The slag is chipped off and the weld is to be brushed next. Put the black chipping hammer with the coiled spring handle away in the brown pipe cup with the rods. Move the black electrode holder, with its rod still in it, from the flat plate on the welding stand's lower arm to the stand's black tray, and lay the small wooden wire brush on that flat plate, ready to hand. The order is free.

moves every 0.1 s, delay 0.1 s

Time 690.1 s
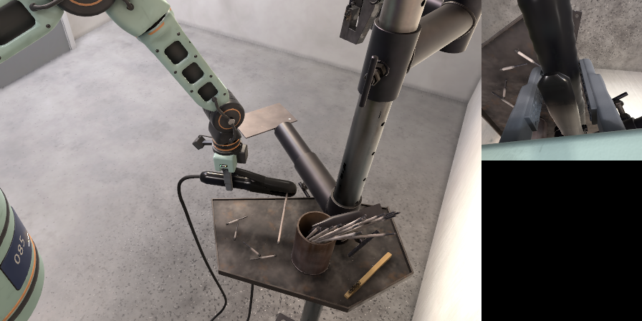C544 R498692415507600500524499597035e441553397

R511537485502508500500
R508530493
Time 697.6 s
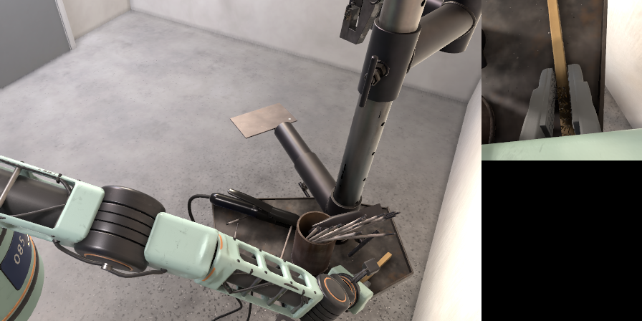C544 R574708362560561553566501425010e458622334

R500498500
R498492498
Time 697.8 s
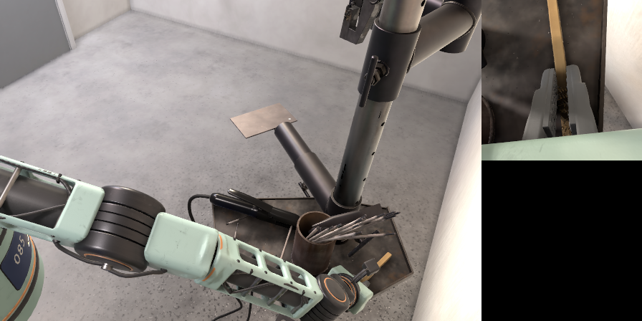C544 R574708362560561553566501425010e458622334

R495486495
R493480493
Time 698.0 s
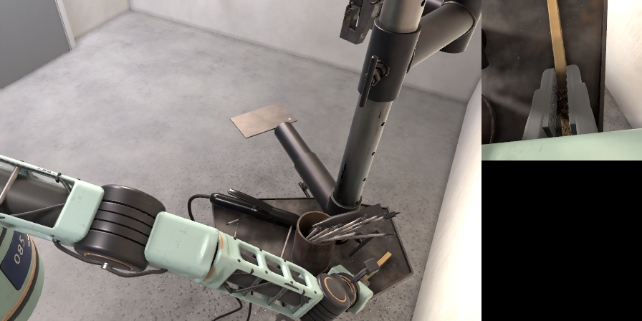C544 R574707362560561553566501425010e458621333

R492479492
R493484496
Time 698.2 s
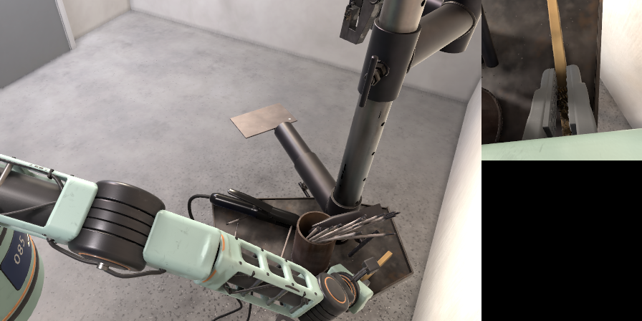C544 R573703361560560553566501425010e459614330

hold
hold
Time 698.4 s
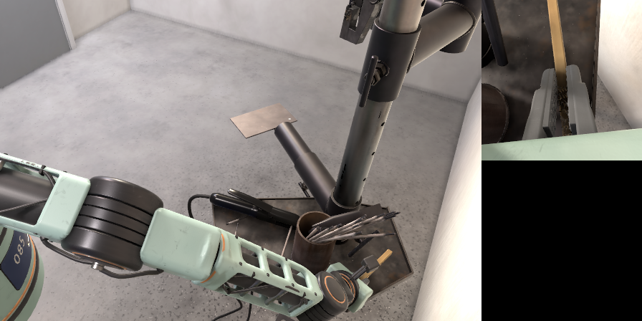C544 R572701360560561553566501425010e459609326

hold
hold
R495497496501501501500
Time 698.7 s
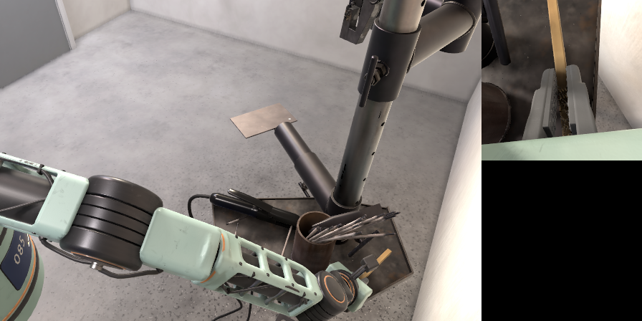C544 R572701360559561553566501425010e460608326

R488495490502502503500
R475491480504504507500
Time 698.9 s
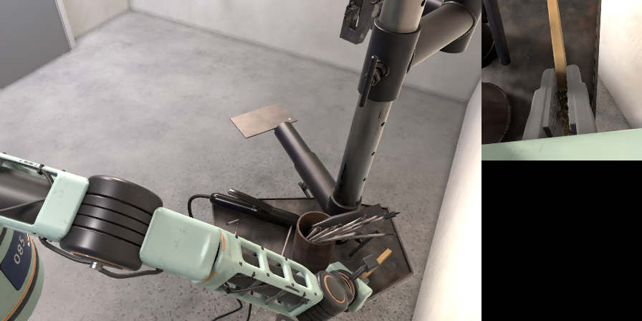C544 R571700360559561553566501425010e460607326

R462487472506506511500
R448484467506506513500
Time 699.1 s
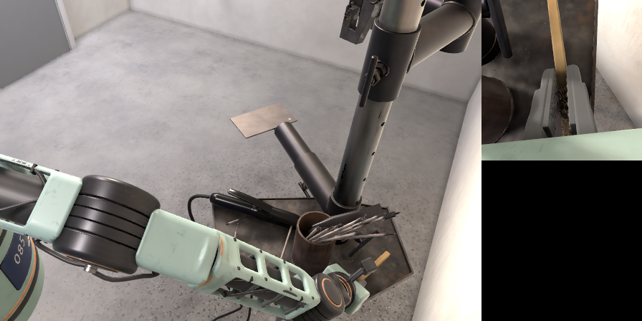C544 R568699357559561553564504423010e459603321

R438482466504506515500
R429484472499504515500
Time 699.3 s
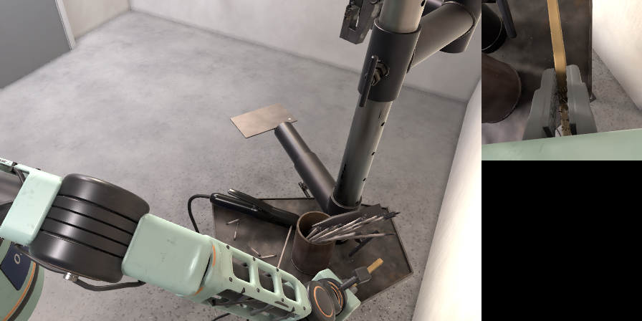C544 R561697352557564552560512421010e457594314

R424485478494502515500
R420488485490500514500
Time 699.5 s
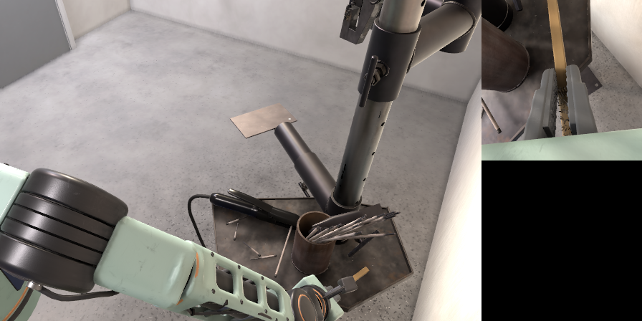C544 R550694346553568551556517419010e454584306

R419489490487498514500
R424489498487496512500
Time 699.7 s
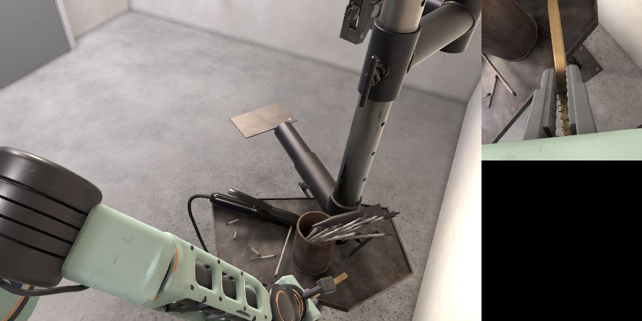C544 R537692343548574548555518418010e451573303

R432488510488495510500
R447487527492493507500
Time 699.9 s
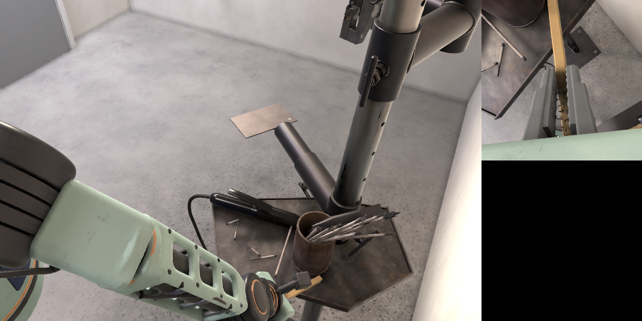C544 R523690342541581542555515418010e448563302

R461486544495491503500
R476485562498488500500
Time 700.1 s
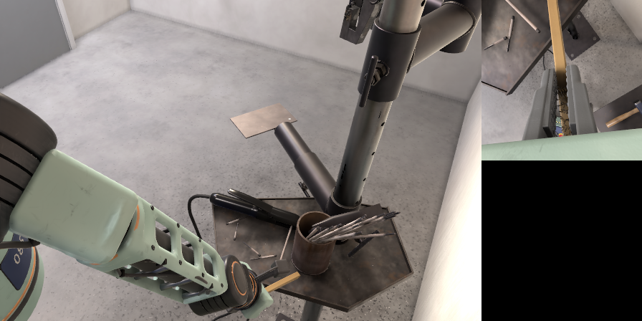C544 R513688345536585539557513418010e446556304

R485485574500487497500
R490484579501487496500
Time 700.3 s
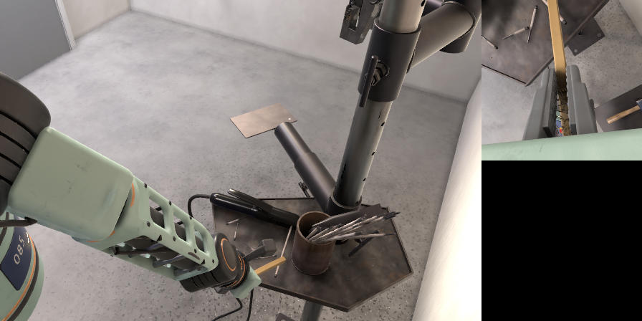C544 R508685354534586539561512422010e446553306

R491483580502487496500
R492482580502487496500
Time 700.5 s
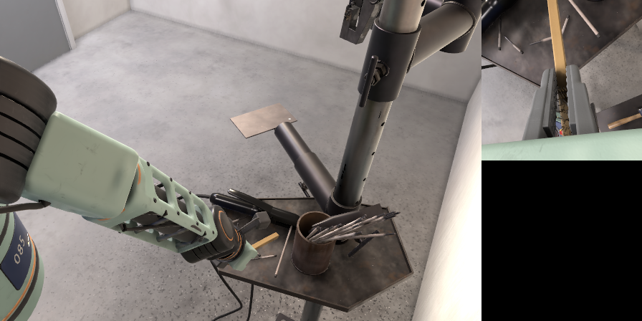C544 R507683367532585542568511427010e447553309

R492482581502486495500
R492483581502486495500
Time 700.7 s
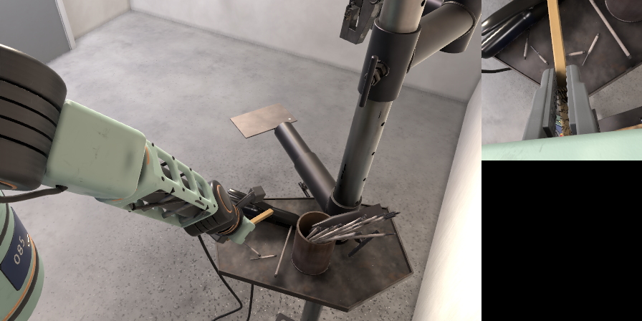C544 R505680381531584545573510432010e449553313

R492483580502487495500
R495485579503490495500
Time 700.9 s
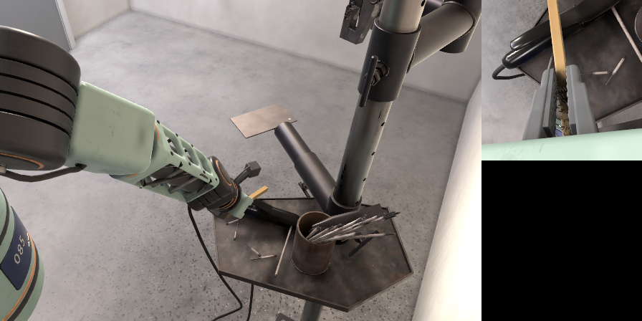C544 R504677395529582549579508439010e451554318

R498488580503494495500e514517530
R504493579504500494500e517536518
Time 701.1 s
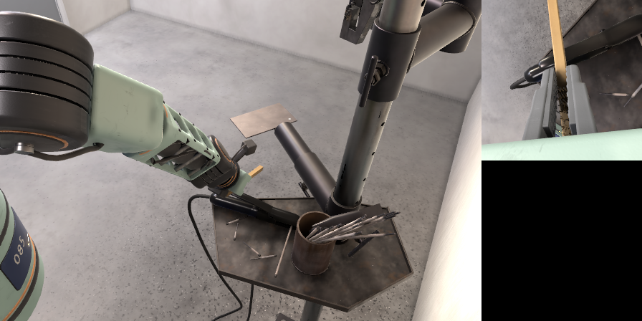C544 R503675408528581552583507445010e453554325

R509496578505505493500e519552514
R514500578506510492500e520567513
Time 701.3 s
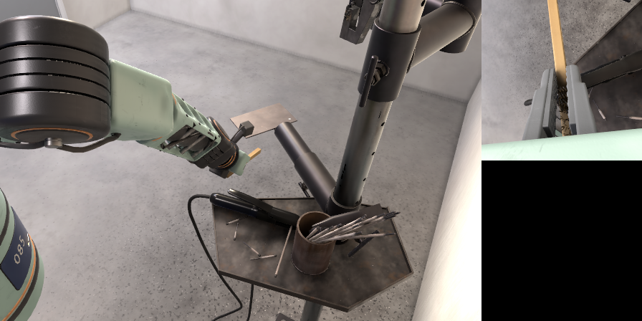C544 R503673422529579554584505446010e456558330

R517502576507514491500e518571522
R518503576507516491500e515571536
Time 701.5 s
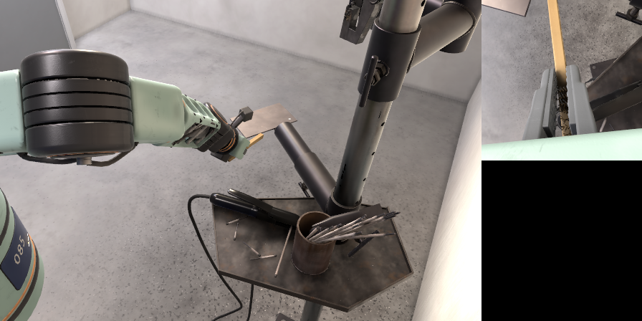C544 R505673435535576554582503443010e459568333

R519504575507517491500
R520506574507516491500
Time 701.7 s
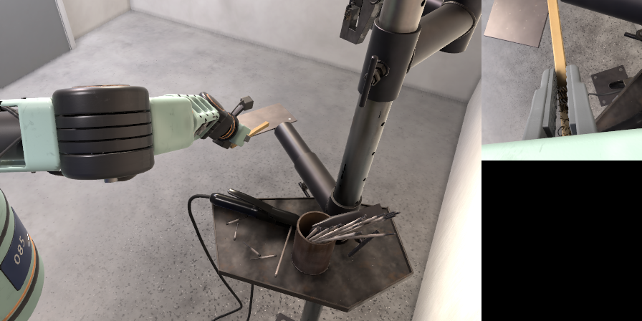C544 R508674448543572554577502436010e462580338

R519509569507515492500
R518516559506512493500
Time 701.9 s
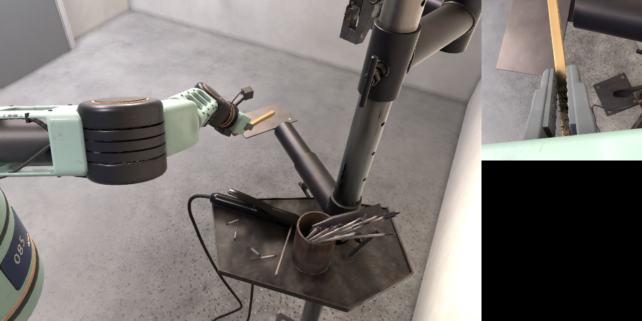C544 R511675461551568552571501429010e463589347

R516521547504510494500
R513525530
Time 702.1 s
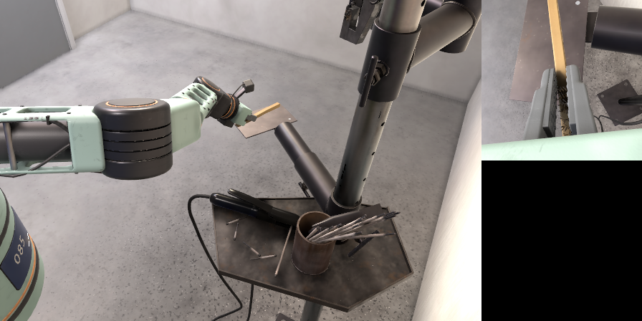C544 R514677472558564550565501424010e463597358

R510524517
R506517506501501499500
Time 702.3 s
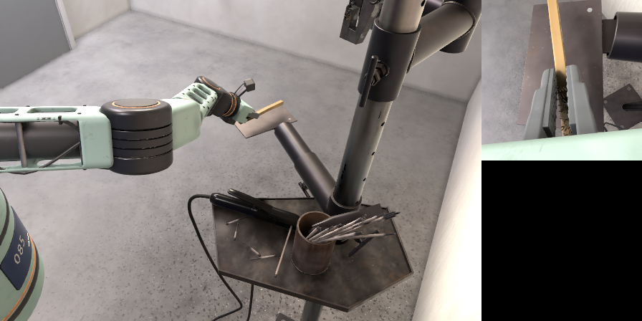C544 R517681479562562549562500421010e461604366

R503510501
R500504500
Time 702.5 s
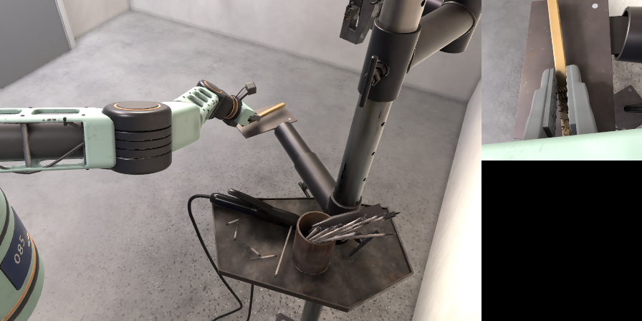C544 R518685480563561548561500421010e460607368

hold
hold
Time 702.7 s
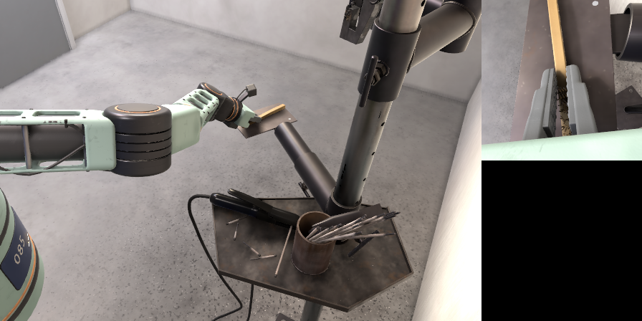C544 R518686480563561549561501421010e460608368

hold
R500500500500500500512
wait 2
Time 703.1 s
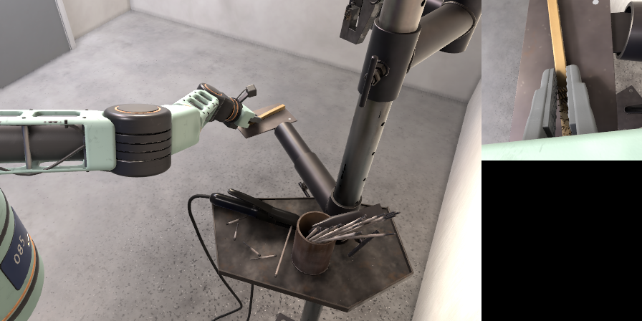C544 R518686480563561549561501421010e460608368

hold
hold
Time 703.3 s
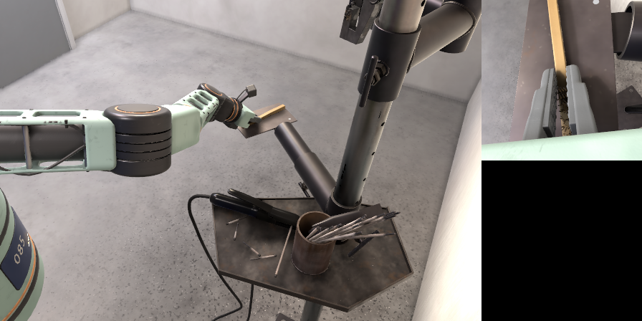C544 R518686480563561549561501421012e460608369

hold
hold
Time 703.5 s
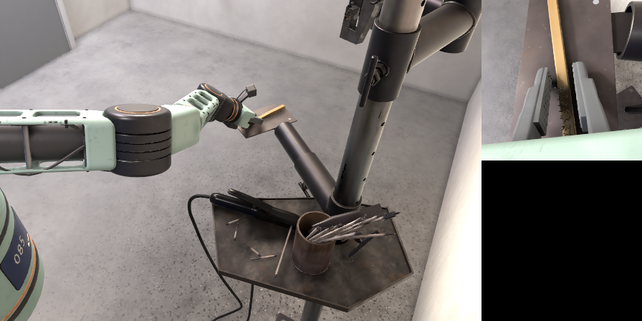C544 R518686480563561549561501421022e460608369

hold
R498491498
R495482496500500500540
R489464491500500500540
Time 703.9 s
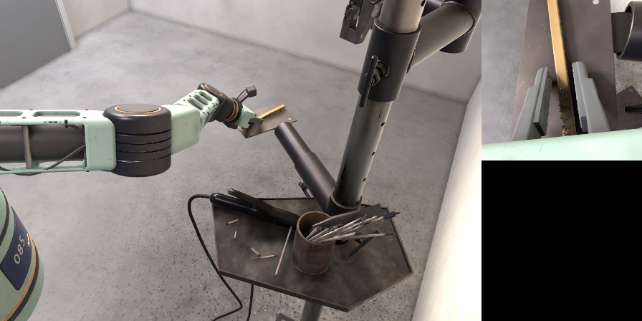C544 R518686480563561549561501421022e460608368

R482450487500500500540
R478440483500501500540e507458471
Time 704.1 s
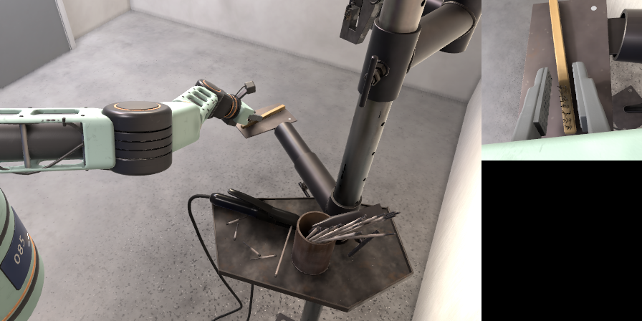C544 R517681479563561549561501421022e461604366

R476440481500500500540
R479451483500500500521
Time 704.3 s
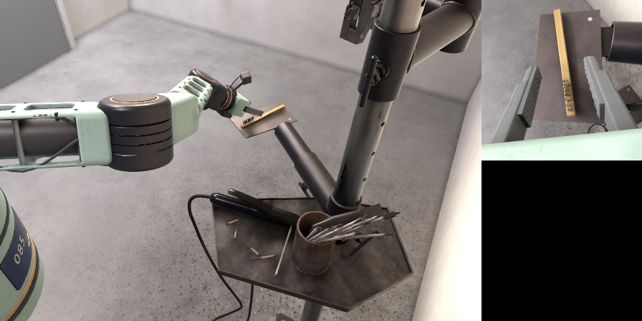C544 R513671477563561549561501421059e462597362

R485465488
R491481493
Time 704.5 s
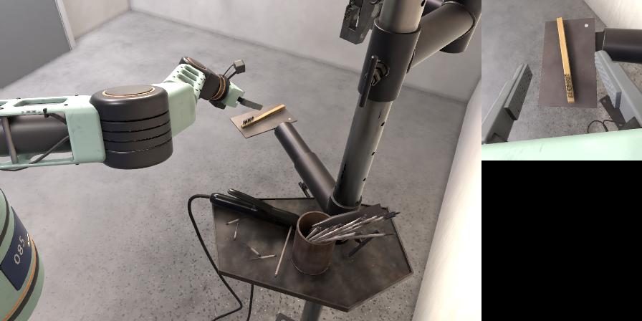C544 R509662473563561549561501421079e463591357

hold
hold
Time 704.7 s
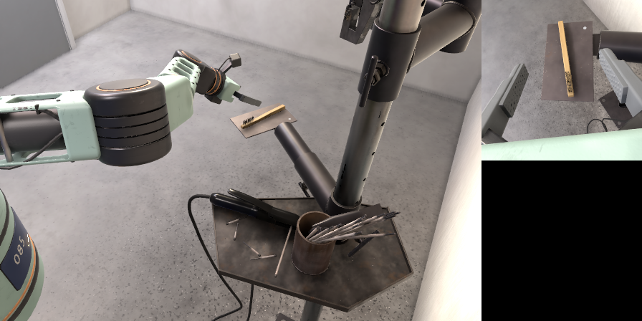C544 R507658472563560549561501421080e463587355

hold
hold
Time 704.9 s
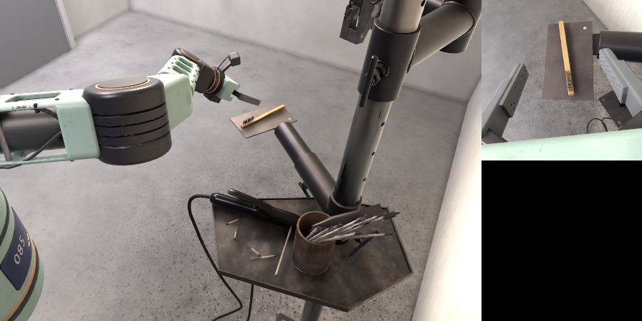C544 R507657472563561549561501421080e463587354

hold
hold
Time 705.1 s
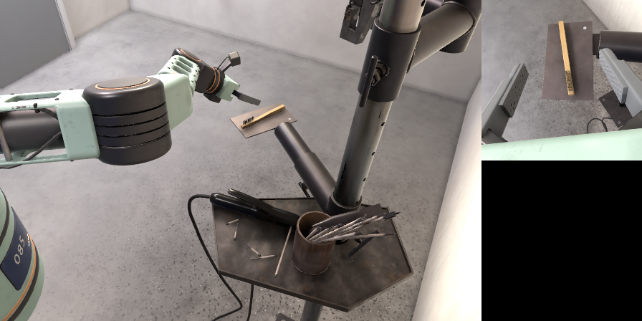C544 R507657472563561549561501421080e463587354

hold
hold
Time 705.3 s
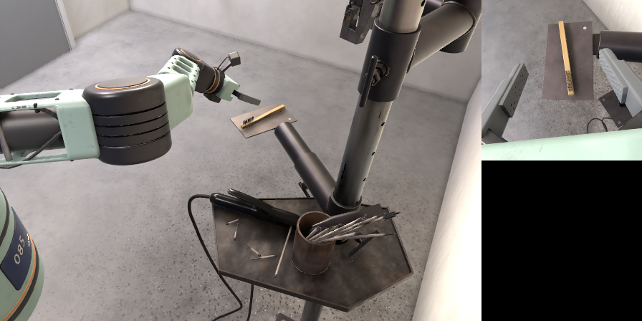C544 R507657472563561549561501421080e463587354

hold
hold
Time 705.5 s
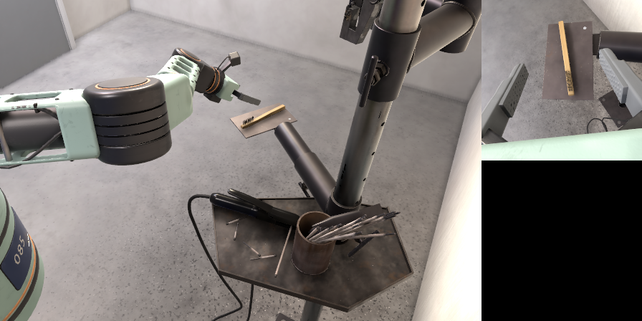C544 R507657472563561549561501421080e463587354

done
